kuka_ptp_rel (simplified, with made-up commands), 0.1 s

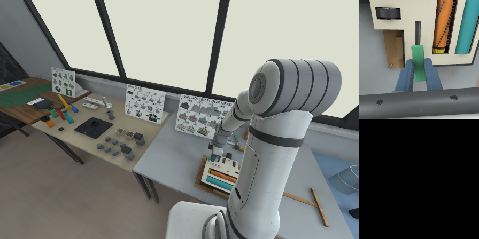R joints 0 18 134 7 34 93, 404 12 103, -11 7 -99, -98 15 12, 17. Torso joints 496. Base. Camera 7 160 735, 74 9 -66, 12 -99 0

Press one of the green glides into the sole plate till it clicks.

PTP_REL {A1 1.33, A2 0.79, A3 0.53, A4 0.06, A5 -1.09, A6 0.13}
GRIP(0.4)
